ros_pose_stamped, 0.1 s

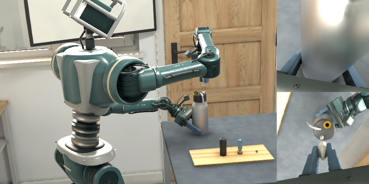R 533 -124 259, 0 -1 -100, -12 99 -1, 17. L 510 -122 27, 38 -78 -49, -90 -44 0, 74. Base. Camera -828 -1469 822, 56 77 -30, 79 -61 -6
right_pose: {position: {x: 0.5334, y: -0.1239, z: 0.2590}, orientation: {x: -0.062, y: 0.998, z: -0.005, w: 0.001}}
right_gripper: {position: 0.0173}
left_pose: {position: {x: 0.5105, y: -0.1220, z: 0.0272}, orientation: {x: 0.731, y: -0.459, z: 0.428, w: 0.268}}
left_gripper: {position: 0.0740}
base: {forward: 0.0000, left: 0.0000, turn_left: 0.000}

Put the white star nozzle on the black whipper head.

right_pose: {position: {x: 0.5327, y: -0.1243, z: 0.2584}, orientation: {x: -0.060, y: 0.998, z: -0.004, w: 0.001}}
right_gripper: {position: 0.0114}
left_pose: {position: {x: 0.5103, y: -0.1219, z: 0.0273}, orientation: {x: 0.732, y: -0.459, z: 0.427, w: 0.268}}
left_gripper: {position: 0.0645}
base: {forward: -0.0001, left: 0.0002, turn_left: 0.000}
